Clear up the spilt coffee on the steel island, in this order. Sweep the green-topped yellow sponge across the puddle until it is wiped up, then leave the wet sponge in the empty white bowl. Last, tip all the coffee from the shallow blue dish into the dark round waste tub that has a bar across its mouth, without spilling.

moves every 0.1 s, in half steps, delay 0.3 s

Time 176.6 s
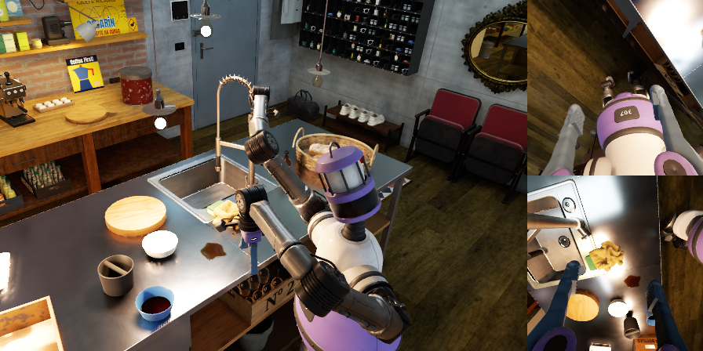C531 R507702653500600500529500404100e509667576 L503717489500600500471500596100e545675422

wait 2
R498498503503496500500
R496494509506492502500
R492492514512488504500
R491488519516482505500
R488482523522478504500
R483474530526474504500
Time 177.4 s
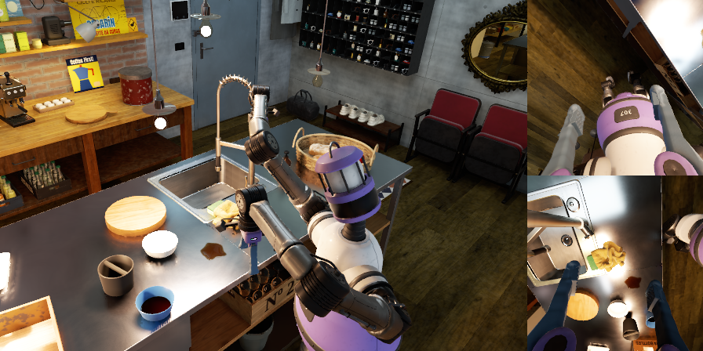C531 R506701655499600505534505406100e510666575 L503717489500600500471500596100e545675422

R478466534532468504500
R476458537538464503500
R475448538543462502500
R473438540547460500500
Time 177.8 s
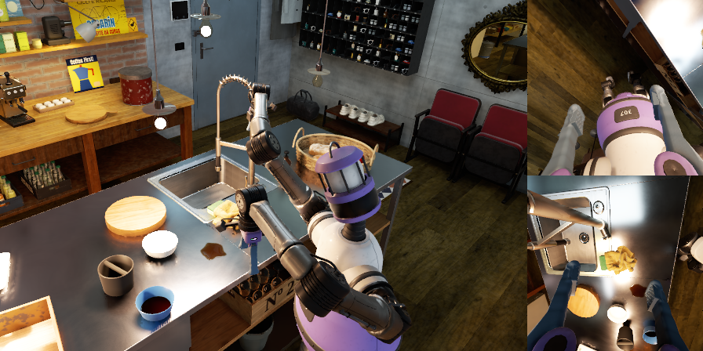C531 R503696661493597523552524418100e512665572 L503717489500600500471500596100e545675422

R472426539551460498500
R470412538558460495500
R472396532563460492500
R474380523568462488500
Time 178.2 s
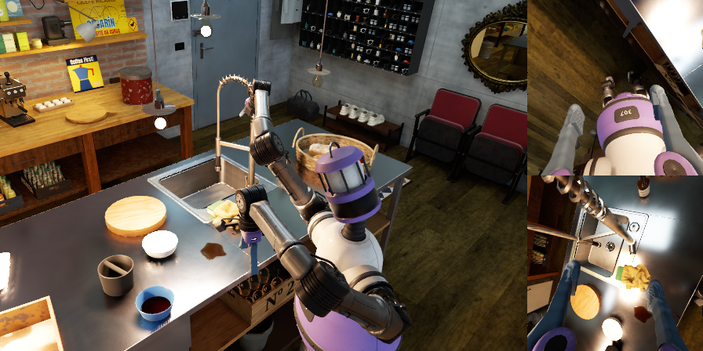C531 R497682670482584552572547449100e515663567 L503717489500600500471500596100e545675422

R478366516575468485500
R484356505576474484500
R491352499577480482500
R498356496578488485500
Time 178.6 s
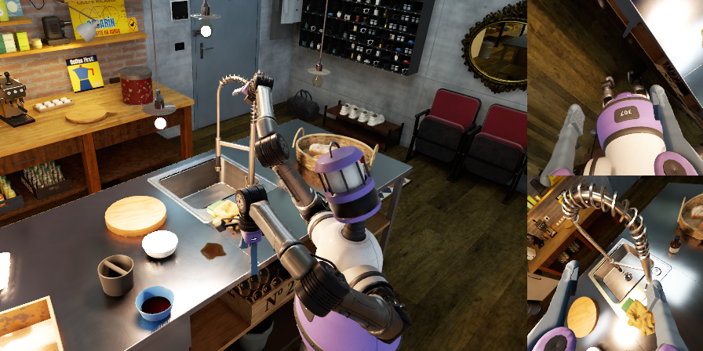C531 R491656676469551580585553499100e519662559 L503717489500600500471500596100e545675422

R504372501573500489500
R509398514564510494500
R511428533554516500500e494500515
R519456549545522506500e483502530
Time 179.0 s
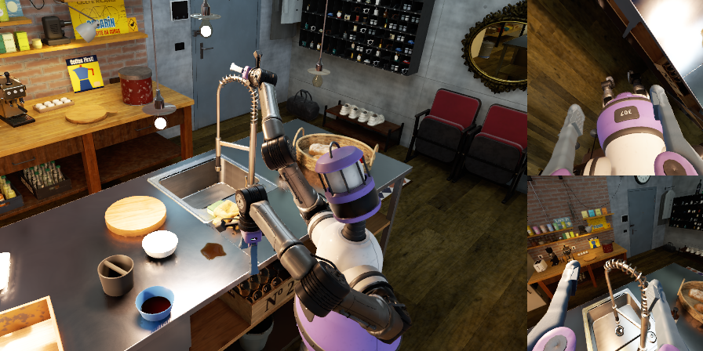C531 R491625675465505593589533532100e524660554 L503717489500600500471500596100e544675422

R529478556539528508500
R540492557532534511500e482502541
R553500549529540511500e478506544
R557508537527544510500e479508542
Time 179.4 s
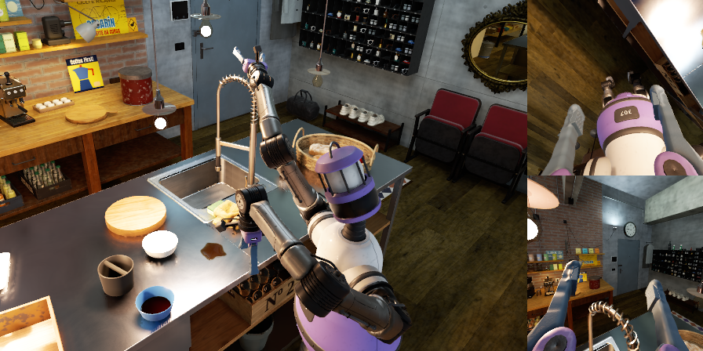C531 R495613684480471594593524527100e521660560 L503717489500600500471500596100e545675422

R559508521526548509500e479510539
R553502502523550509500e477512535
R543496482521552508500e478512531
R535496466519554509500e478514526
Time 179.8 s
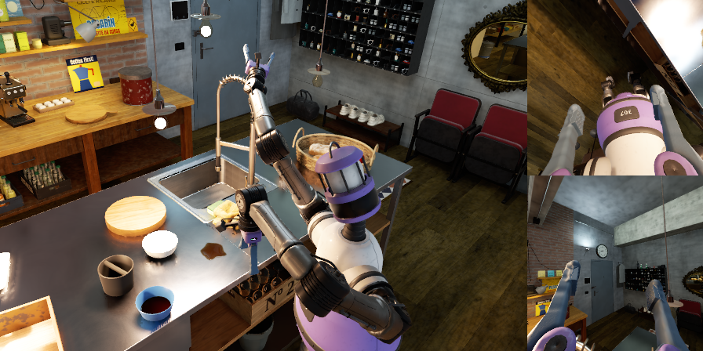C531 R507614692513452587596528501100e517662569 L503717489500600500471500596100e545675422

R527502456513552512500e476516522
R522510449507550515500e476518520
R518522449501550516500e479518519
R515534449493548517500
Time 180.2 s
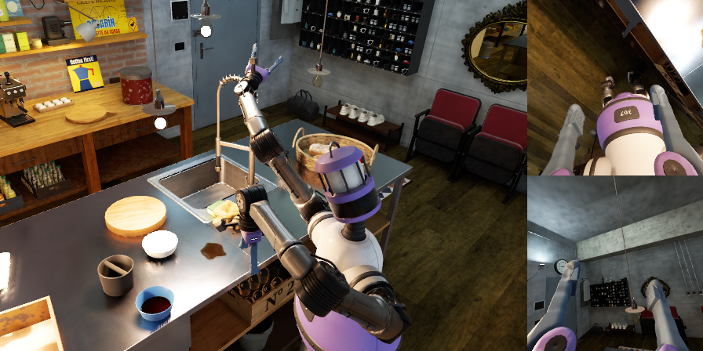C531 R515614686547444568588536469100e512665574 L503717489500600500471500596100e545675422

R511546451489546519500
R507552453483542520500
R503556455480540520500
R499558457477536521500
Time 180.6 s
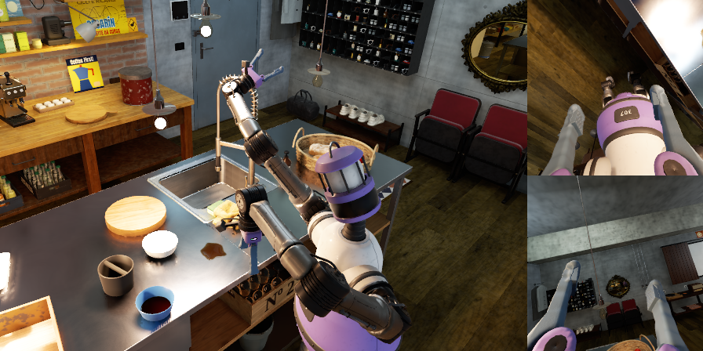C531 R518621674575454548566544439100e508668578 L503717489500600500471500596100e545675422

R495558459477532521500
R493556462476528520500
R490552466474524518500e486514512
R489548467475522517500
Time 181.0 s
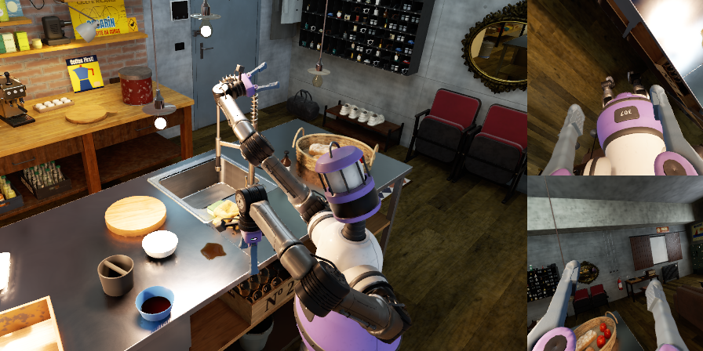C531 R518634665591474531540539417100e505671581 L503717489500600500471500596100e545675422

R487544471479518515500
R489538475482514514500
R491530479485512511500
R492522484487510508500
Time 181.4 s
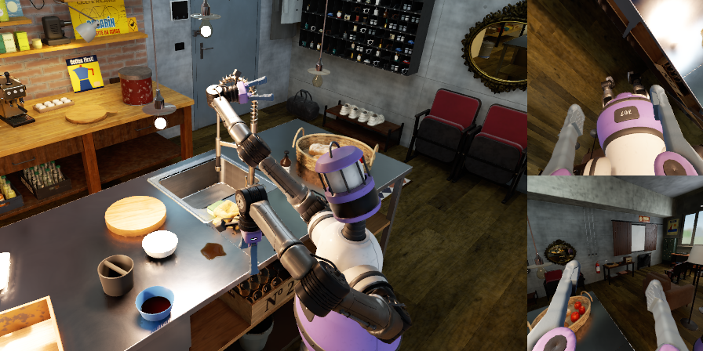C531 R515645658598490519521527406100e503674583 L503717489500600500471500596100e545675422

R492518487490508507500
R496512492494504505500
R500504497496502502500
hold
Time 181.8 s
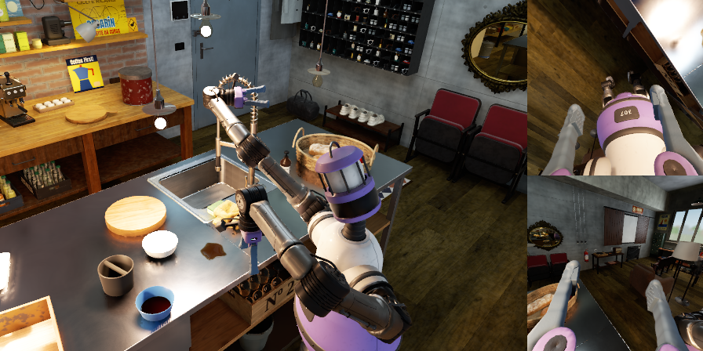C531 R513650654599499512512518402100e502674584 L503717489500600500471500596100e544675422

R500500500
hold
hold
R505500494501502498500e492508494
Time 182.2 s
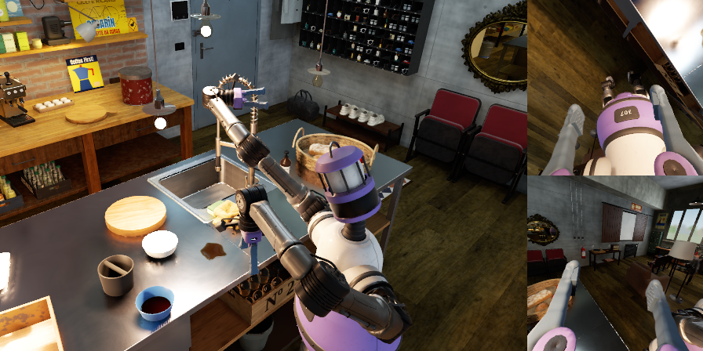C531 R513651653599500511511516402100e502674584 L503717489500600500471500596100e544675422

R511498488503506500500e491512489
R520494475504510498500e489510482
R532494464505516496500e486512472
R545492449508522496500e484516468
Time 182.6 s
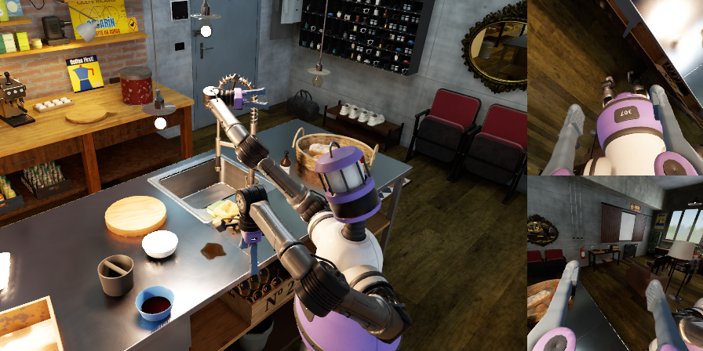C531 R514651652600499509509517402100e501676583 L503717489500600500471500596100e545675422

R553490437510528497500e479522467
R560488428511532495500e481522469
R565488424511536495500e482526474
R568488421511536495500e483524480
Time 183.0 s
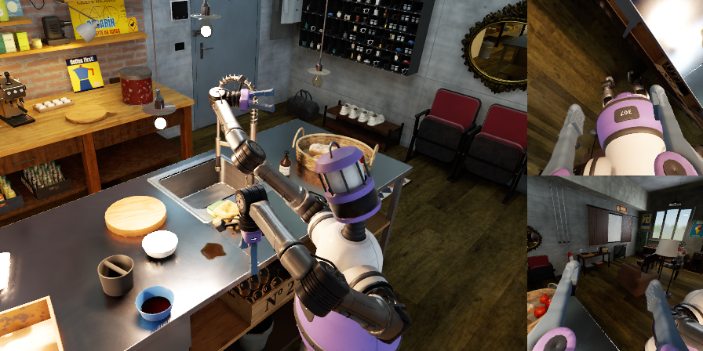C531 R524649641600496493494522403100e497679576 L503717489500600500471500596100e545675422

R566486419510536493500e481528489
R566486419510538493500e484526495
R565488421512538494500e481528509
R565488424512536494500e486520512
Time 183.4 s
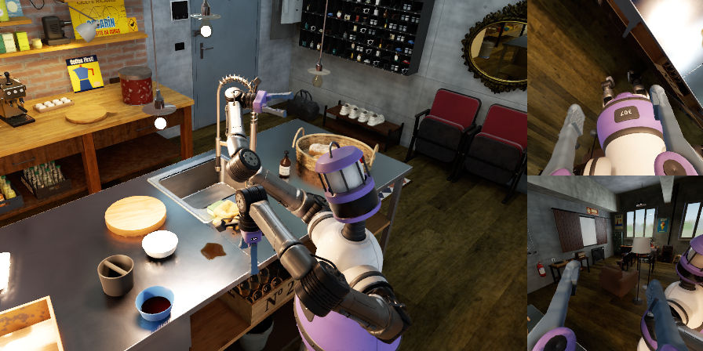C531 R538646624594494466470531410100e494685571 L503717489500600500471500596100e545675422

R565488424510536493500e495508514
R564488423510536493500e494512528
R561488423512536494500e497508538
R545492431511536495500
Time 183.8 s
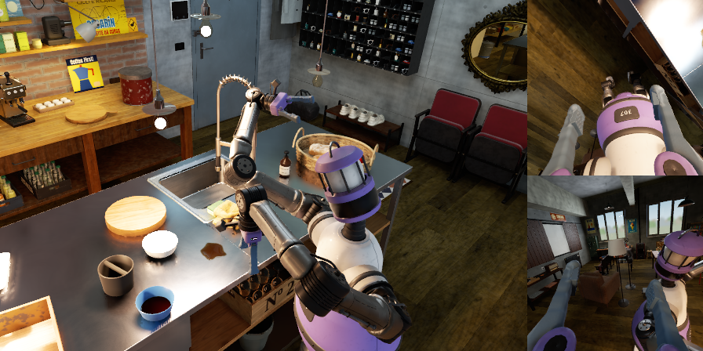C531 R553644607581494442448540424100e491689573 L503717489500600500471500596100e544675422

R528494441511536495500
R504498454512536497500e502506558
R479502465514536498500e497526579
R450508481516536499500e496540586
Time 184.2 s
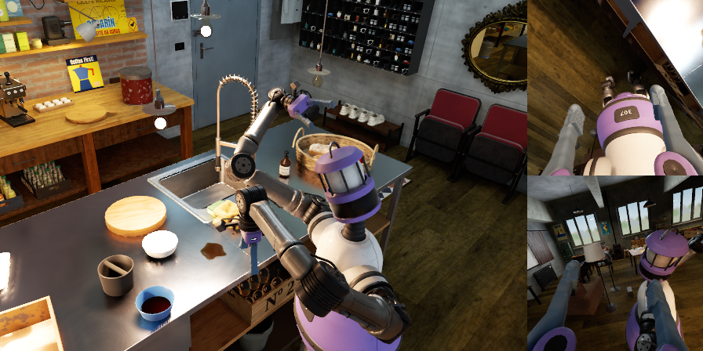C531 R563642591562498422432548445100e491689580 L503717489500600500471500596100e545675422

R431512489516534499500e501548587
R419512493517534500500e507554592
R412514495517534500500e518552595
R410514498517534500500e529548596
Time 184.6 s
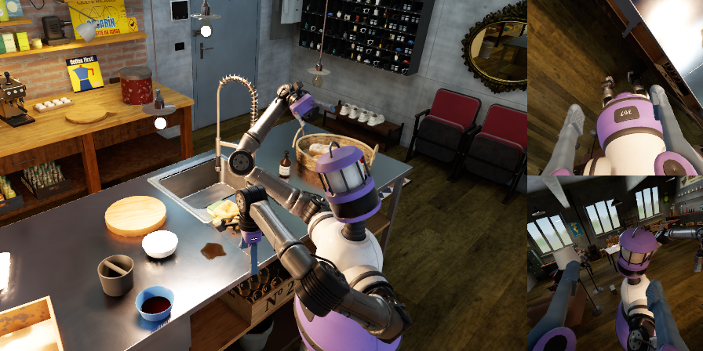C531 R554643586539508408421554471100e491696598 L503717489500600500471500596100e545675422

R410514498517534500500e537540589
R411514500517534500500e544532582
R412516498519534501500e549522573
R411514500519534501500e550510561
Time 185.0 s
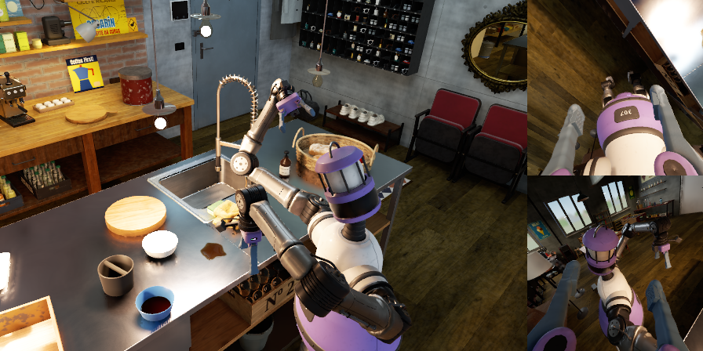C531 R534646585515521403417556499100e497707618 L503717489500600500471500596100e545675422

R410514498516534502500e548504553
R410514498516536502500e545498543
R411514500517536500500e538490530
R416518503517534500500e526490519
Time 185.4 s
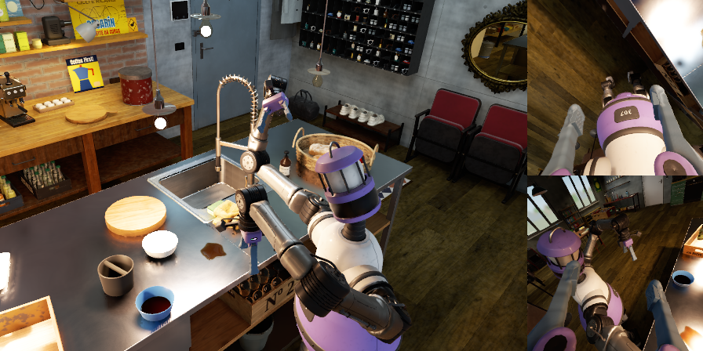C531 R514650585491534406420553527100e507710632 L503717489500600500471500596100e545675422

R421524509517534500500e521496515
R430536518516532495500e518506516
R443550528514530491500
R453564537514530488500
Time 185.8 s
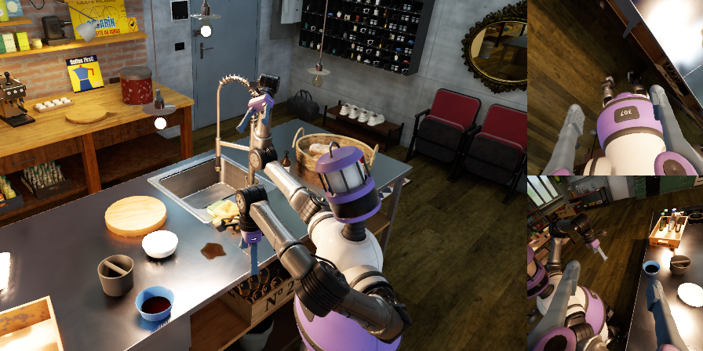C531 R495654586468546417431548554100e514709637 L503717489500600500471500596100e544675422

R463576547513528485500
R473584554511526481500
R479590559511526478500
R481594560511526478500
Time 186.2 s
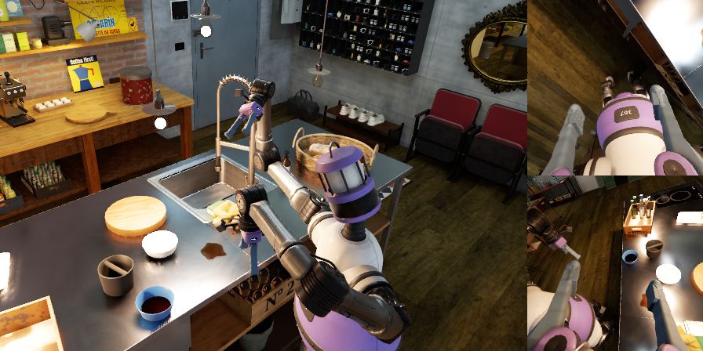C531 R485668594457558431449547572100e519715643 L503717489500600500471500596100e545675422

R481592560511526478500
R480592562511526478500
R480594562511526478500
R481594560512526477500
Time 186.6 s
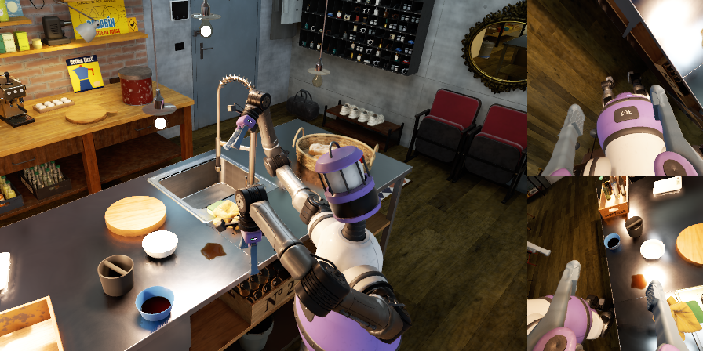C531 R480689607455570445472548583100e532724651 L503717489500600500471500596100e545675422

R481592560512526477500
R481592560511526478500
R483586557510524480500e539506508
R491554536507514488500
